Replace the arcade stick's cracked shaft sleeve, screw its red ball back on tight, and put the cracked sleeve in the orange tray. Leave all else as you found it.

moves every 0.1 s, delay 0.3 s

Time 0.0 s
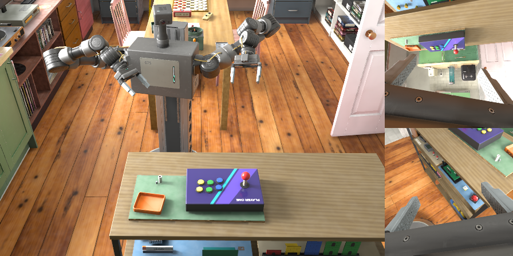C537 R436734632567558454453485413110e331710665 L555721628485561422592479466110e598695734

hold
B500500503
B500500510
B501500520
L501500501 B501500530
R501500500 B501500539
R501500500 B501500547
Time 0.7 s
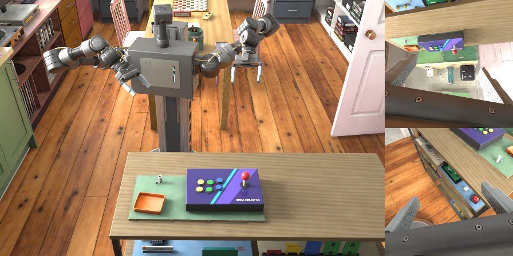C537 R438734631568558455455485412110e333710661 L558721630488561422593479469110e597695737

B502500555
R501500500 L501500501 B502500561
B502500567
B502500574
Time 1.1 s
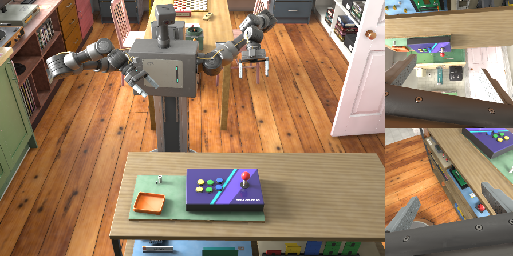C537 R453734629573558465468485407110e344710644 L571721645499561421596479482110e595695756

R501499501 B503500577
B503500580
B503500580
B502500580
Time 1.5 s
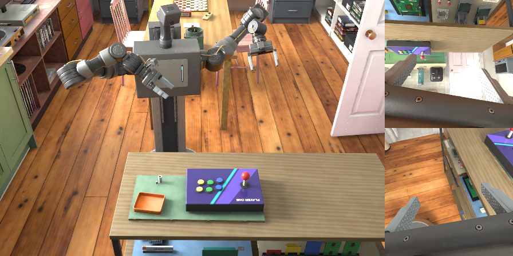C537 R476734629579558482489485402110e366710620 L588721670516561422598479503110e587696784

B502500580
B503500578
B503500576
B502500570
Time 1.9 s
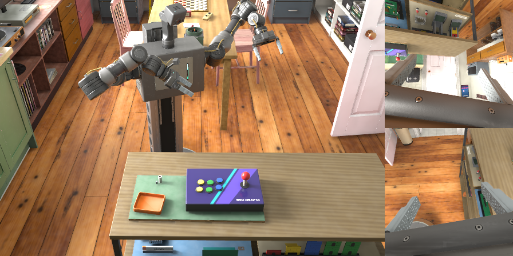C537 R497734633581559499510485402110e389710604 L598721697532561427595479524110e576696805

B502500565
B502500557
B502500551
R499500499 B501500543
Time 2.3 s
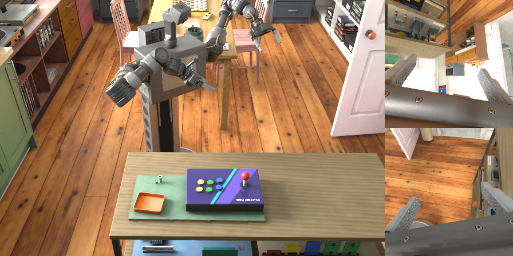C537 R520734644579559519533485407110e426710588 L603721731548561437586479546110e552696833

L500500499 B501500533
B501500523
R499500499 B501500513
L500499498 B502500505
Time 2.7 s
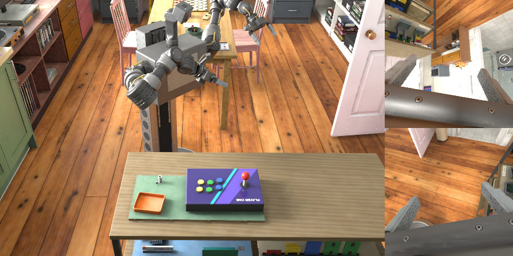C537 R532734652576559529545485412110e446710584 L602721749556561444579479557110e538696843

B508500500
B520500499
L502501498 B534500500
B545500501
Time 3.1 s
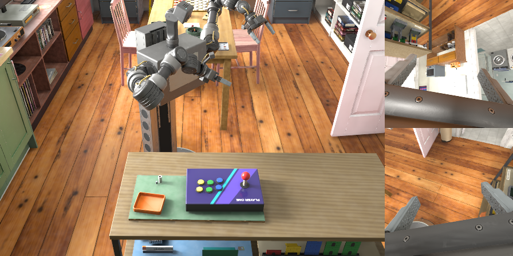C537 R534733653575558531547484413110e450710583 L602721751558561445578479559110e536695844

B554500501
B560500500
B562500500
B563500500
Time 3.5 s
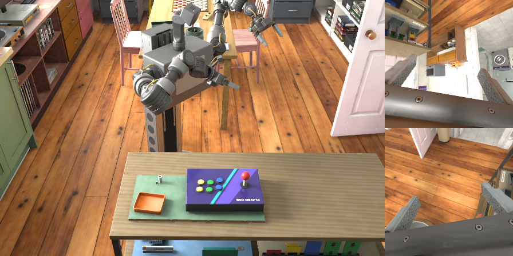C537 R544734642575558531547484413110e458710574 L613721740558561445578479559110e545695835

B560500500
B555500500
B548500500
B537500500
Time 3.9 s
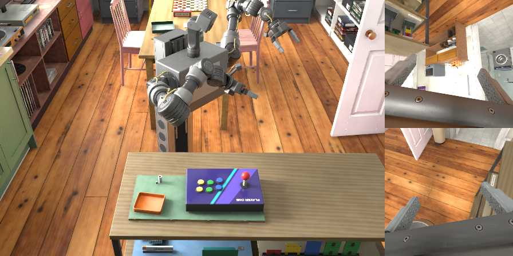C537 R566734620575559531547485413110e481710550 L634722718557561446578479559110e568695811

B525500500
B513500500
B504500496
B502500487
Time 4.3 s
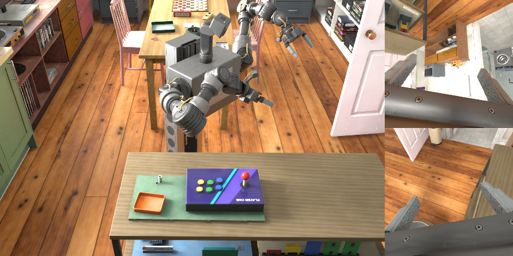C537 R577734608575559531548485413110e491710540 L645722706557561446578479559110e578695801

B504500474
R500501498 L501500497 B506500461
B508500450
R499500498 L500500497 B510500441
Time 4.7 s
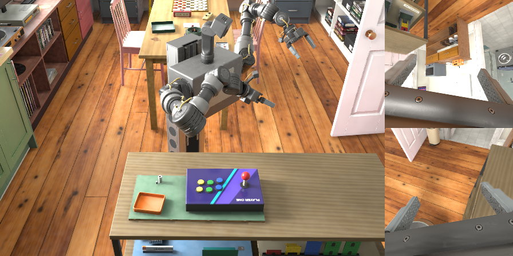C537 R575733605576558528544484412110e489710537 L647721701556561443580479556110e585695795

B512499435
B513499428
B513499426
B513499424
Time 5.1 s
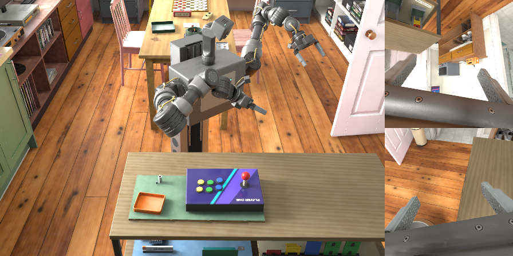C537 R564734590580558515529485405110e467710539 L651721672545561435589479542110e606695776

R499500500 B513499422
B513499425
B512499429
B511499435
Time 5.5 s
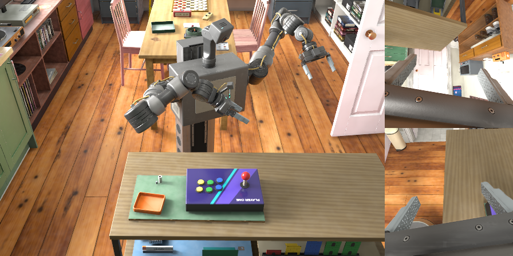C537 R547734577581558499509485402110e445710544 L649721639531561427595479523110e623695755

B510499443
B509500452
B507500463
R501500501 L500500501 B504500475
